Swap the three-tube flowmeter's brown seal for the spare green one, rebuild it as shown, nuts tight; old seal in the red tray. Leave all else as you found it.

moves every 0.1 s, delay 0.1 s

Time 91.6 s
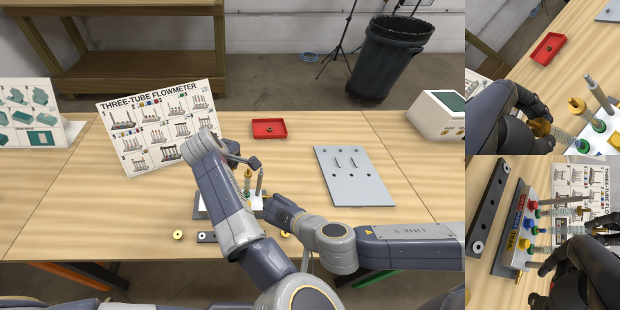C548 R534641321525579556409500541013t515527624i515567626m507544574r490540566l479539559e619573278 L500626349501600503467504406012t515469624i523441625m506441625r490457556l478458551e520579254 E500549

L498505499
L499505499
L499505499
L499504499
L499504499
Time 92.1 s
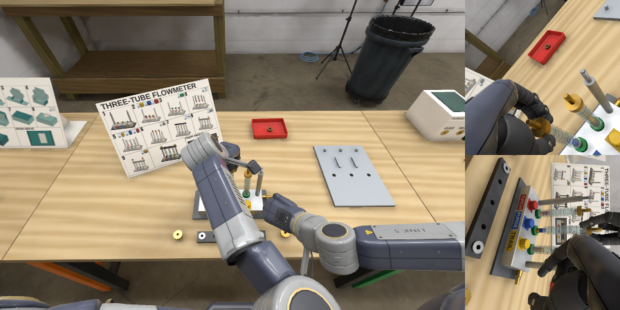C548 R534641321525579556409500541013t515527624i515567626m507544574r490540566l479539559e619573278 L499629348501600503467504406012t515469624i523441625m506441625r490457556l478458551e519581253 E500549

L499505499
L498504499
hold
hold
hold
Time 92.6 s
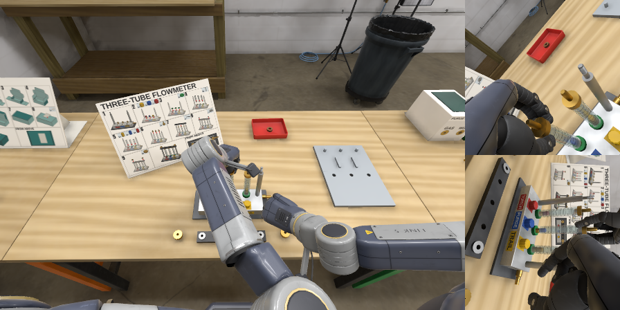C548 R534641321525579556409500541013t515527624i515567626m507544574r490540566l479539559e619573278 L499631349501600503467504406012t515469624i523441625m506441625r490457556l478458551e519582253 E500549

hold
hold
L500498498
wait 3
L499501499
L499502499501500500500
L499503499
